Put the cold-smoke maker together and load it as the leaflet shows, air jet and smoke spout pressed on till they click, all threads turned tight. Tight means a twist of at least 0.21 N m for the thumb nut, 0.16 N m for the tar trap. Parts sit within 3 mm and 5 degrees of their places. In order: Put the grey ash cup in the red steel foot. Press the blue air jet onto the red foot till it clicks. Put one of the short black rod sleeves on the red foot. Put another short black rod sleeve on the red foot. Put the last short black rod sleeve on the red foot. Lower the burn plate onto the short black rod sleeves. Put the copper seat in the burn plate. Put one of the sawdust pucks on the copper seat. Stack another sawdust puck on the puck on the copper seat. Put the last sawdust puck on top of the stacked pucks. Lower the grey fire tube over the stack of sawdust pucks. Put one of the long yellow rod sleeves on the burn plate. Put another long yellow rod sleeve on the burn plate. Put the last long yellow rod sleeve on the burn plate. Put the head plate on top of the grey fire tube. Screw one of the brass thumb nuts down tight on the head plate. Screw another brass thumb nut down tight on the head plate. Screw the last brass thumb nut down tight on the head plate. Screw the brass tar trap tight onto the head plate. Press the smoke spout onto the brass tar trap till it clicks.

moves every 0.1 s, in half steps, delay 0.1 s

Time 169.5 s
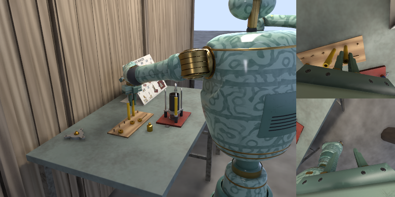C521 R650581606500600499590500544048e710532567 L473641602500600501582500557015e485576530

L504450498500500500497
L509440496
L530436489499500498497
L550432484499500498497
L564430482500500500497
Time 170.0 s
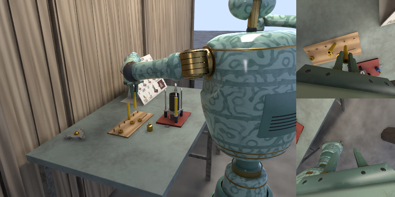C521 R650581606500600499590500544048e710532567 L478626601500600501582499557015e481571528

L571428482500500500497
L574430480499500498497
L576434479499500498497
L578436479497500499497e499456507
L580436478497500499497
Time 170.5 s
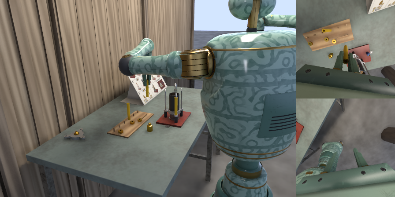C521 R650581606500600499590500544048e710532567 L500605595499600502582499557015e477560526

L581438480499500498497
L582442479499500498497
L578452479500498500497
L568466481500500500497
L545492489497500499497
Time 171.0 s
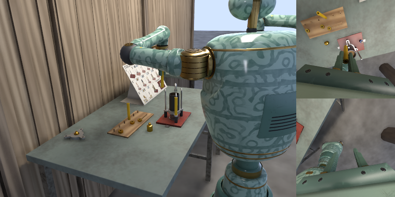C521 R650581606500600499590500544048e710532567 L519592590499600502582499557015e479551529

L522512495497500499497
L507512497499500498497
L504504498501500497497
L502498499500500500497
L500498500500500500497
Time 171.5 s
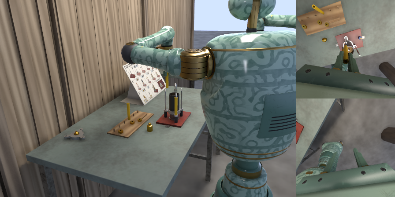C521 R650581606500600499590500544048e710532567 L524593589500600502582499557015e481550531

L500500500500500500497
L495502504500500500497
L491502510500500500497
L490502513500500500497
L492502512500500500497
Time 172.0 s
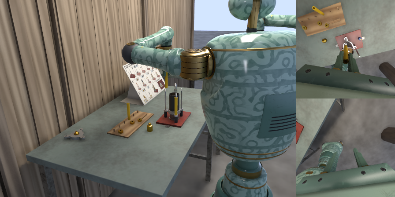C521 R650581606500600499590500544048e710532567 L522593591500600501582499557015e481551531

L494506507500500500497
L498510501501500502497
L499512498503500501497
L502510499502500499497
L502510499500500500497
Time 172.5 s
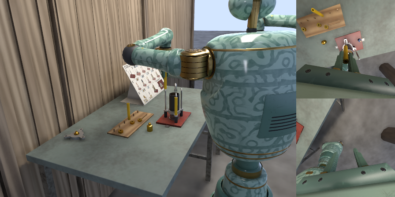C521 R650581606500600499590500544048e710532567 L521596592500600502582499557015e481552532

L501510497
L499506498
L500500500499500498497
L500498500499500498497
L501500497500500500497
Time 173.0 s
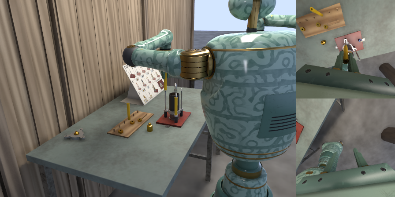C521 R650581606500600499590500544048e710532567 L521598592500600501582499557015e481554532

L501500497500500500497
hold
L500498500500500500497
L500506500500500500497
L501522497500500500497
L501544497500500500497
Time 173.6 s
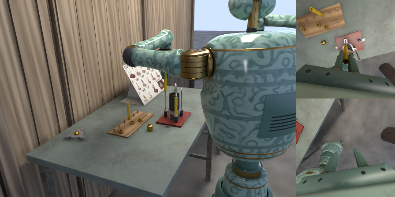C521 R650581606500600499590500544048e710532567 L521598592500600502582499557015e482554532

L500566500
L500590500
L500588500
L501576497
L501562497
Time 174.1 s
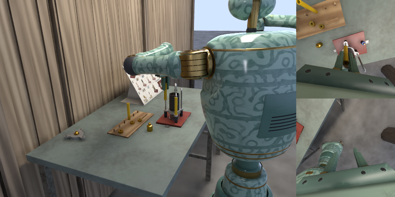C521 R650581606500600499590500544048e710532567 L521619592499600501582500557015e482568531

L501546497
L501530497
L502514499
L502504499
hold
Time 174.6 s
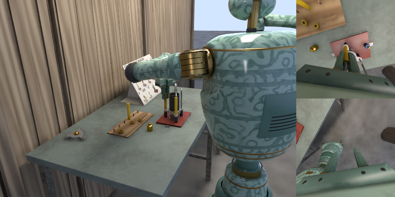C521 R650581606500600499590500544048e710532567 L521629592499600501582500557014e483573530

hold
L501498497500500500509
hold
hold
hold
hold
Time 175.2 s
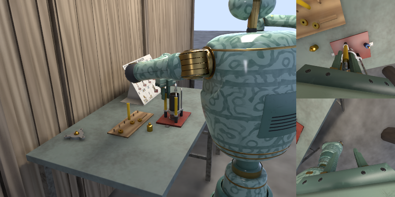C521 R650581606500600499590500544048e710532567 L521629592499600501582500557023e483573530

hold
L500482500
L500464500
L502442499
L497426499500498500500
L484428498500490500500
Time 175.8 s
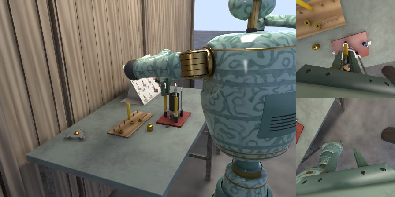C521 R650581606500600499590500544048e710532567 L521621592500600502582499557023e482568531

L468444497500480500508
L440462498500462500500
L415480496499446498500
L404502495499438498500
L402520495500438500500
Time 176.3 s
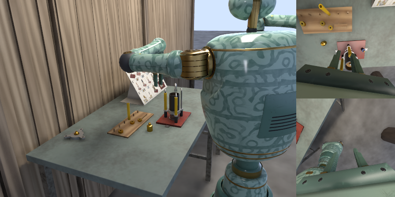C521 R650581606500600499590500544048e710532567 L509608592500600502562499578031e477559526

L406536496500440500500
L411548496500444500500
L418556497500448500500
L424556496501452502500
L445544498501464502500
